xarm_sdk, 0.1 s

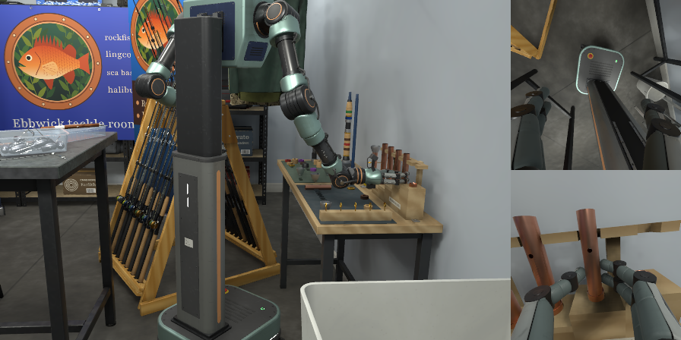R 300 -631 129, 68 -73 1, -73 -68 -5, 19, tips 0 -23 145, 12 13 146, -12 14 147. L 145 191 115, -10 -20 -97, 15 -97 19, 126, tips 0 75 145, 12 -74 147, -12 -74 147. Base. Camera -1236 -1199 496, 75 62 -22, 64 -77 1
right.set_servo_cartesian([300.3, -630.6, 129.1, -80.0, -87.3, -147.2])
right.set_gripper_position(129)
right.move_thumb(0.0, -22.5, 144.8)
right.move_index(11.5, 13.2, 146.2)
right.move_middle(-11.5, 14.2, 146.7)
left.set_servo_cartesian([145.2, 191.2, 114.5, 169.2, 7.2, 7.6])
left.set_gripper_position(850)
left.move_thumb(0.0, 75.1, 145.4)
left.move_index(11.5, -74.1, 146.5)
left.move_middle(-11.5, -74.1, 146.5)
base.move(0.0, 0.0, 0.0)

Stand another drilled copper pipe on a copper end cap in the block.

right.set_servo_cartesian([299.9, -630.7, 128.2, -82.3, -87.1, -144.9])
right.set_gripper_position(166)
right.move_thumb(0.0, -25.5, 144.8)
right.move_index(11.5, 16.9, 146.2)
right.move_middle(-11.5, 17.6, 146.6)
left.set_servo_cartesian([145.2, 190.8, 114.6, 169.2, 7.1, 7.6])
